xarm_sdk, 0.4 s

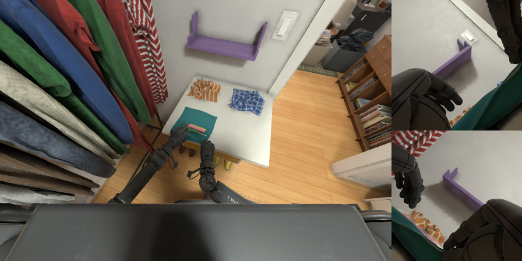R 423 -23 867, 79 -2 -62, 62 -1 79, 0, tips 13 33 105, 18 43 106, 4 39 106, -10 39 102, -24 40 92. L 476 66 854, 66 -49 -57, -46 34 -82, 43, tips 12 -12 104, 18 -67 105, 3 -67 105, -11 -67 102, -23 -69 92. Base. Head 0 57. Camera 121 27 1457, 54 -2 -84, 0 -100 2
right.set_servo_cartesian([423.1, -22.8, 867.1, 128.3, 0.2, 88.9])
right.set_gripper_position(0)
right.move_thumb(12.7, 33.3, 104.9)
right.move_index(18.4, 42.6, 105.7)
right.move_middle(3.7, 39.1, 105.7)
right.move_ring(-10.5, 38.6, 102.1)
right.move_little(-23.6, 39.6, 92.1)
left.set_servo_cartesian([476.1, 66.1, 854.3, -125.1, -0.1, -126.3])
left.set_gripper_position(452)
left.move_thumb(12.4, -11.5, 104.4)
left.move_index(17.8, -66.8, 105.4)
left.move_middle(3.1, -67.2, 104.9)
left.move_ring(-10.5, -67.5, 102.2)
left.move_little(-23.1, -69.2, 91.7)
base.move(0.0, 0.0, 0.0)
head.move(0.1, 57.3)

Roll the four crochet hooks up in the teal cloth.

right.set_servo_cartesian([423.0, -22.9, 867.1, 128.3, 0.2, 88.9])
right.move_thumb(14.3, 47.7, 99.6)
right.move_index(17.0, 33.7, 102.6)
right.move_middle(3.5, 35.9, 103.9)
right.move_ring(-10.5, 38.5, 102.1)
right.move_little(-23.4, 40.4, 92.1)
left.set_servo_cartesian([487.4, 75.5, 860.0, -125.1, -0.1, -126.3])
left.set_gripper_position(454)
left.move_thumb(12.1, -11.0, 104.4)
left.move_index(17.8, -66.6, 105.4)
left.move_middle(3.1, -67.1, 104.9)
left.move_ring(-10.5, -68.0, 102.2)
left.move_little(-23.3, -68.9, 91.9)
base.move(-0.2, 0.2, 0.0)
